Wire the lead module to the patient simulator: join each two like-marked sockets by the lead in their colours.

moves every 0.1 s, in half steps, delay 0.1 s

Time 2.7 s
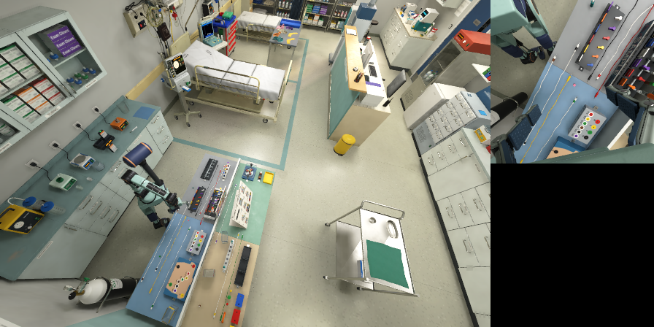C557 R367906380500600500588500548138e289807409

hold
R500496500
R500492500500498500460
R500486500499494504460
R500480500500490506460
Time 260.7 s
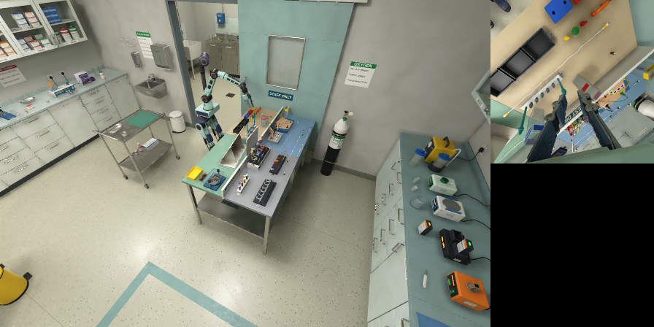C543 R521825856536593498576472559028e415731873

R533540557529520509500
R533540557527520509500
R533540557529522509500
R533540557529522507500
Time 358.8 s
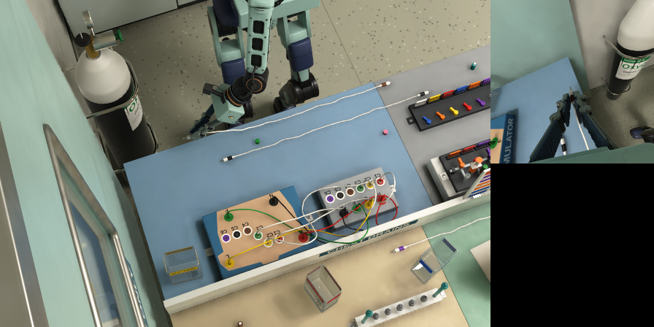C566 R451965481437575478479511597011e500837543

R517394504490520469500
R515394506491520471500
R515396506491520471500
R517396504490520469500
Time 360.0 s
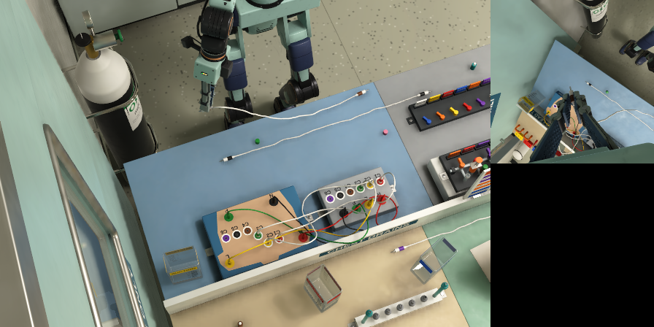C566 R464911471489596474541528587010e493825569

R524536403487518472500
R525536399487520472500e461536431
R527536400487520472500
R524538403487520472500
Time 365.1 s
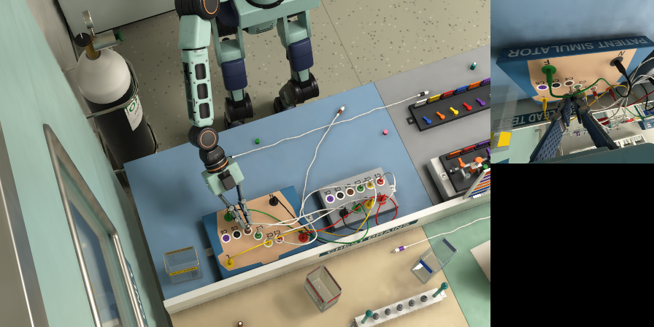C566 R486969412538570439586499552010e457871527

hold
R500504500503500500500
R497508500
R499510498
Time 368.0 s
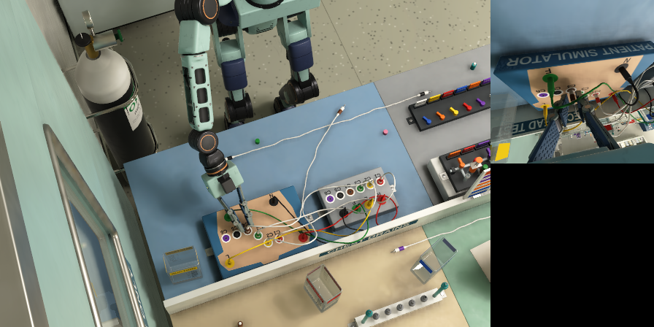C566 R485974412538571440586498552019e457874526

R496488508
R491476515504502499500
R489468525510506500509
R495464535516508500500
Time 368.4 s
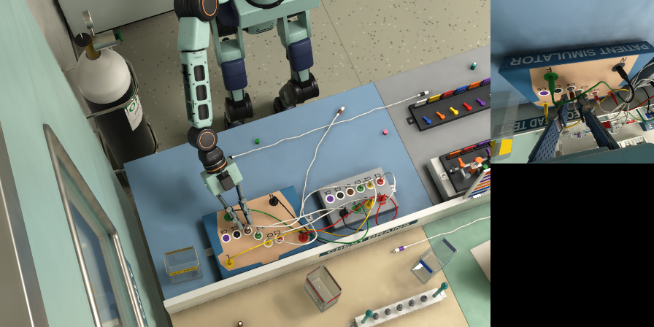C566 R484971413538571441586497551019e457871527

R504466543523510499500
R519474552530512499500
R534484557533516499500
R546492563534518500500
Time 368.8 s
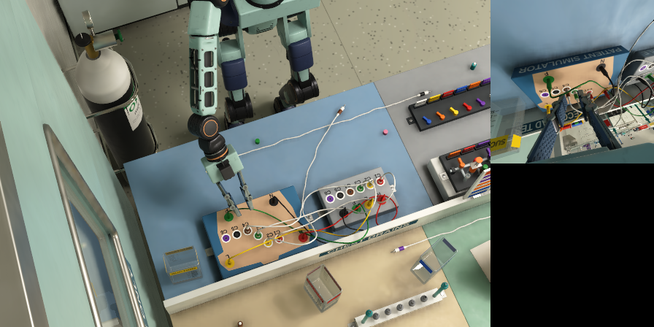C566 R486964424533581452590488542028e472856530

R557500567536516499500
R562506566536516499500
R562508566536516499500
R565506566536516499500
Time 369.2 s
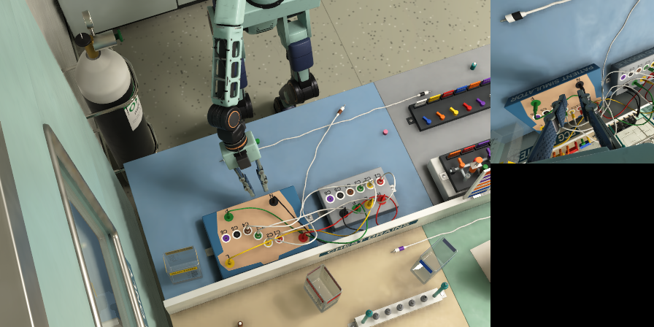C566 R498964438529591470594479525028e487849531

R565504566536516499500
R562506566536518499500e559496496
R562506566536518499500
R563504564536516499500
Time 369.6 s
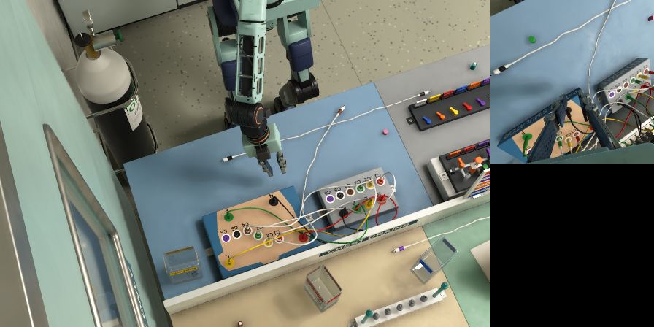C566 R510965451527596488596474509028e497847531

R562504566536516499500
R561504564534516498500
R563504564534516498500
R563504564536516499500
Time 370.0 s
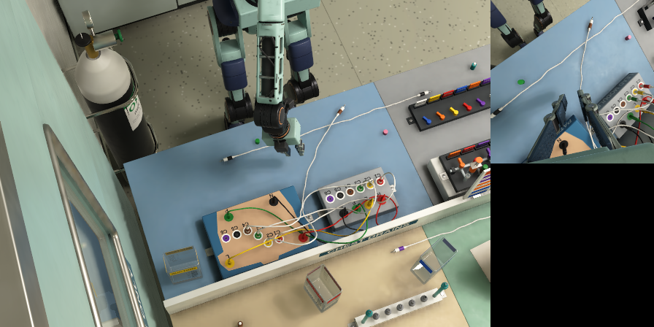C566 R526966468528595513596474487028e507848530

R561504564536516499500
R561506564534516498500
R562504566534516498500
R565504566534516498500
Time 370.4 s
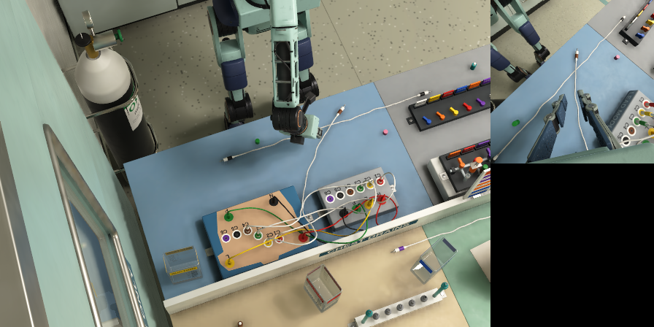C566 R539966482531589533593479469028e512851528

R563504564534516498500
R559504563534516498500
R557508560534516498500
R548518549532516497500
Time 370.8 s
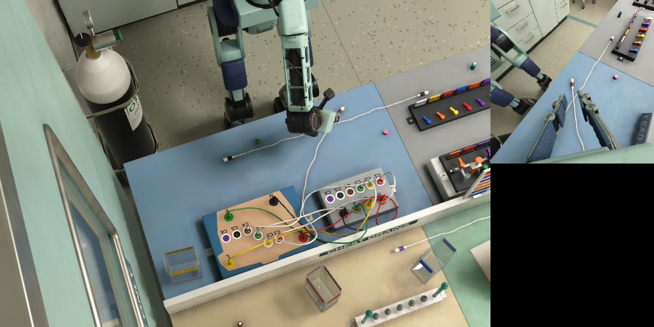C566 R551967495536579549588488455028e516854526

R537526539527514498500
R526530525523510499500
R514530514517508499500
R506524508
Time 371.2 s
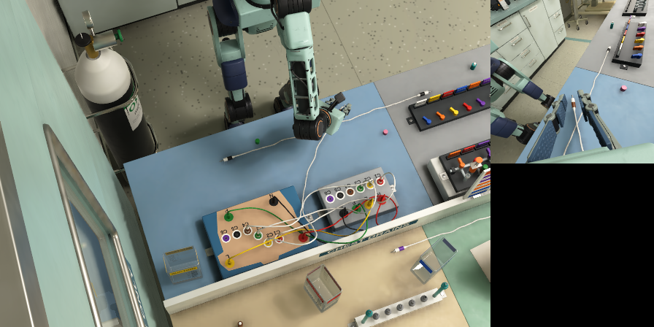C566 R560972504542567561583498445028e518861521

R501516502504502499500
R500508500
hold
hold
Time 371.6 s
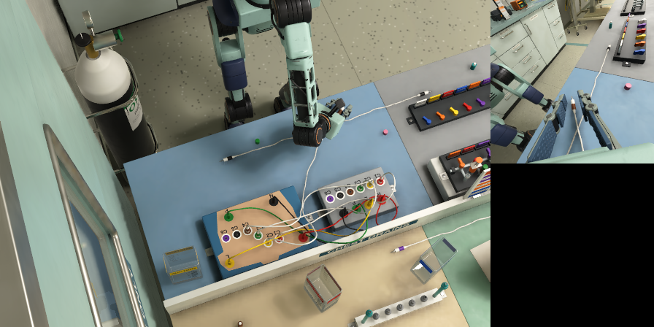C566 R561976504544564563582500443028e518866518

hold
R497510500500502500490
R496520501
R493532504
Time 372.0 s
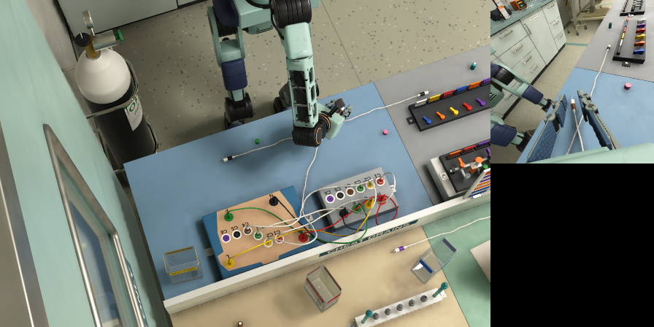C566 R560977505544564563582500442020e517867517

R493538504
R493536504
R496532501
R497524500497502500500
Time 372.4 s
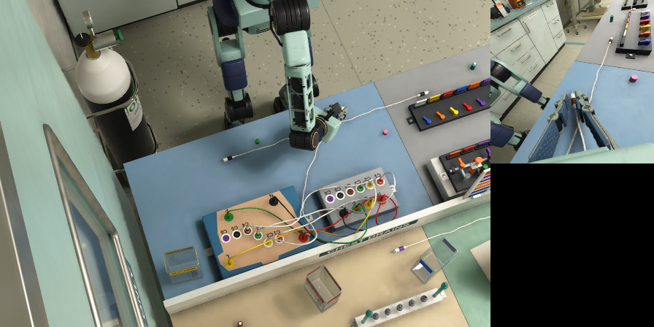C566 R559985505544564563582500442018e517872515

R500516500
R500510500498500501491
R500510500500500503482
R500510500498500501500
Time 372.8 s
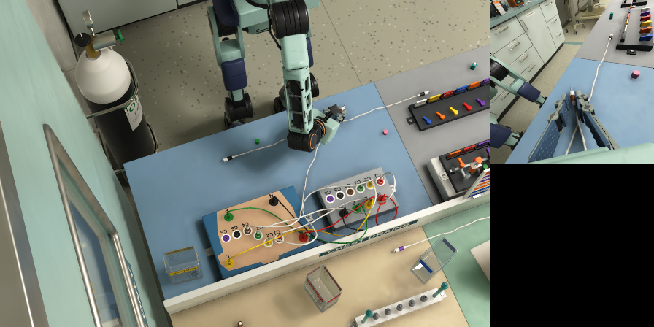C566 R559987505545564562581500442018e517873514

hold
hold
hold
hold
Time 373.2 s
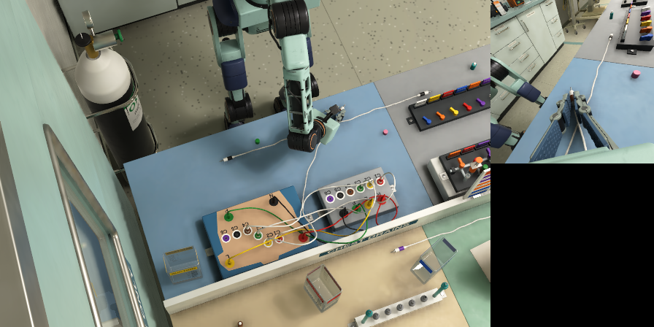C566 R559987505545564562581500441010e517873514

hold
R500504500
R499496498
R499482496496498501500
R499462493493496501500
R500444484487494503500
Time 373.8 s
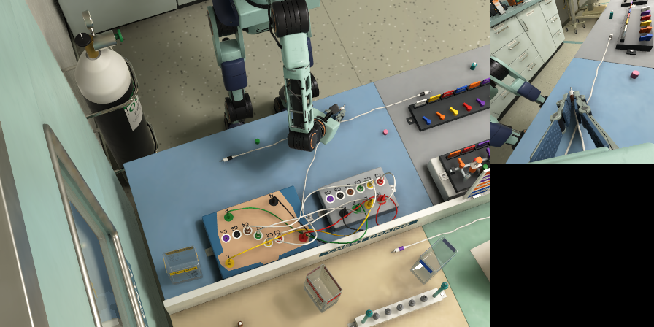C566 R559985505545565562581499442010e517871515

R505432475483490504500
R512424464477488503500
R519416454470486504500
R522414448468484505500
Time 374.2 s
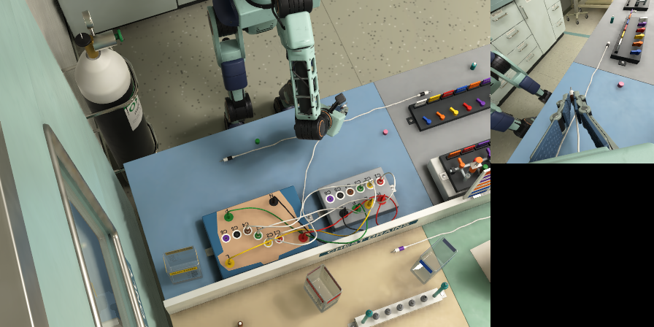C566 R560971499539574555585493448010e518858523

R527414444468484505500
R530414439467484504500
R530414439467484504500
R530416442467486504500
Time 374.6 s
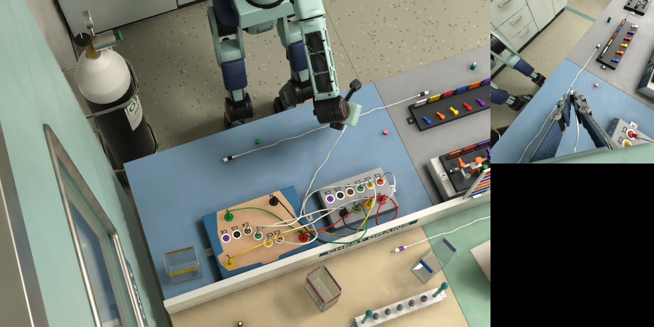C566 R565952487531587539591485461010e522848533

R529416440465486505500
R529416440465484505500
R529416440468484505500
R529416440468486505500
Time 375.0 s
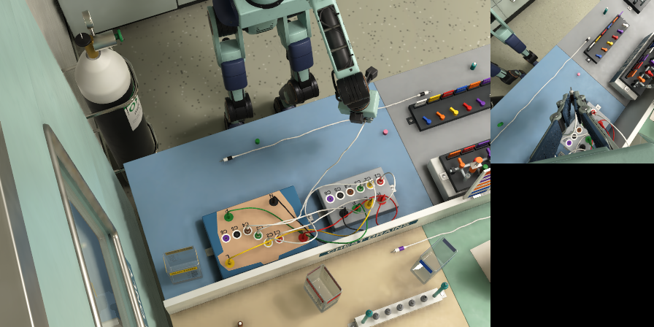C566 R572933474524595518595481477010e525843540

R529414440465486505500
R530414442464484504500
R530412439464484504500
R527416439465484505500
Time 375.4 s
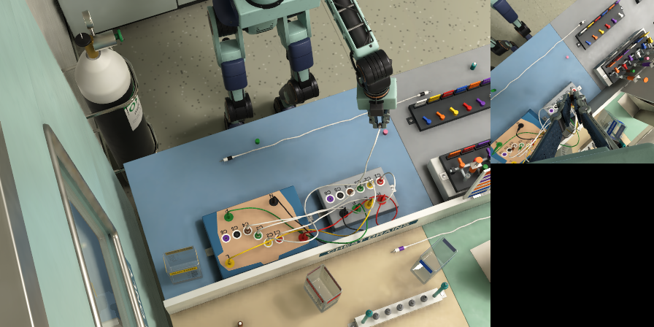C566 R579912459519598493598481495010e529841544

R524426441467484507500
R517446442465486505500
R508476447467486504500
R493510451467484504500
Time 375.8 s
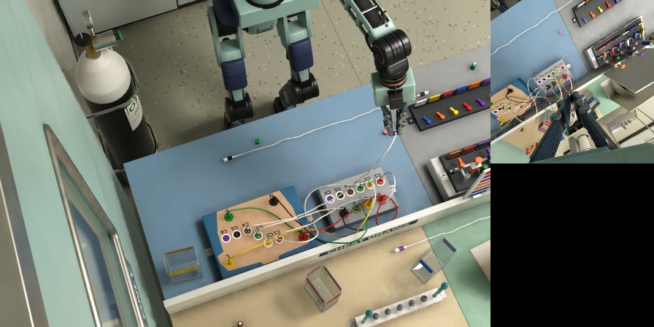C566 R584898447517594471598486511010e531842545

R479540452467484504500
R470564457467486504500
R463582458467486504500
R460590461473488504500
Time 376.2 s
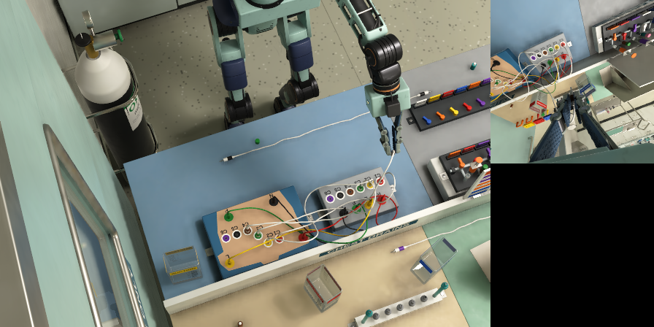C566 R580905437518586453597492524010e529838549

R458594462478490502500
R460592473486494501500
R461588488491496502500
R464582509
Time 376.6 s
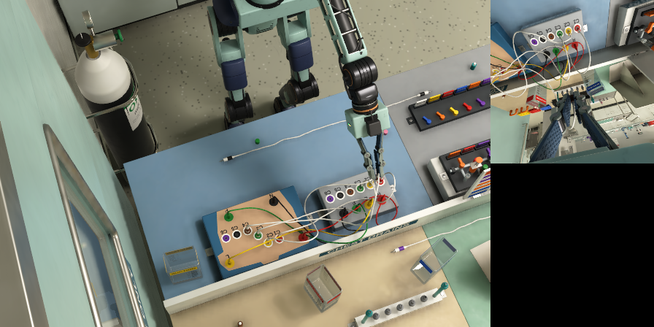C566 R572925429521578440595499532010e526838547

R466578531
R469572554
R473566568
R478570562
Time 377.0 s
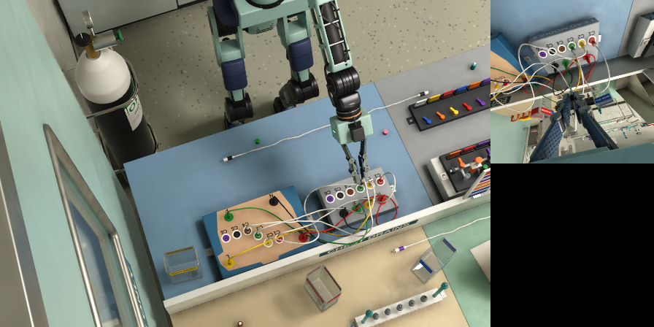C566 R564943437521576439595500533010e524838547

R483574548
R492574528
R496568514
R498558501
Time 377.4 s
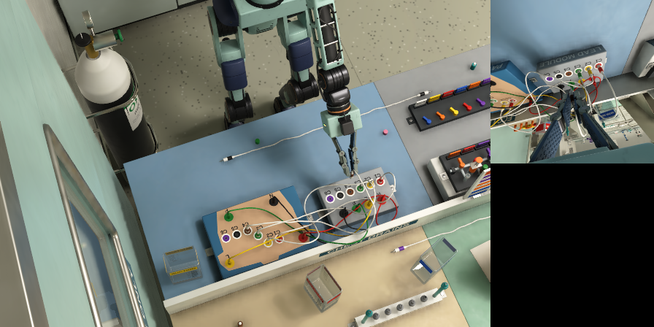C566 R561957446521576439595500532010e526839545

R502544493
R504528492
R502514493
R504508489
